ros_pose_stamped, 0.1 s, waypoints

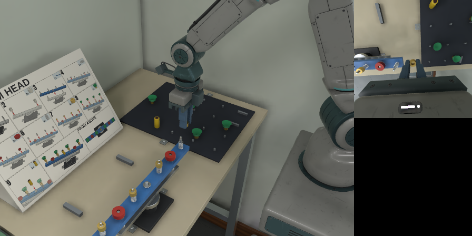R 460 77 139, -1 0 -100, 0 -100 0, 16. Base. Camera 97 761 738, 40 -69 -60, -86 -51 2
pose: {position: {x: 0.4603, y: 0.0773, z: 0.1392}, orientation: {x: -1.000, y: 0.002, z: 0.003, w: 0.000}}
gripper: {position: 0.0157}
base: {forward: 0.0000, left: 0.0000, turn_left: 0.000}

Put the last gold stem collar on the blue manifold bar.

pose: {position: {x: 0.4437, y: 0.1278, z: 0.1633}, orientation: {x: -1.000, y: 0.002, z: 0.007, w: 0.001}}
gripper: {position: 0.0000}
base: {forward: -0.0001, left: 0.0001, turn_left: -0.001}
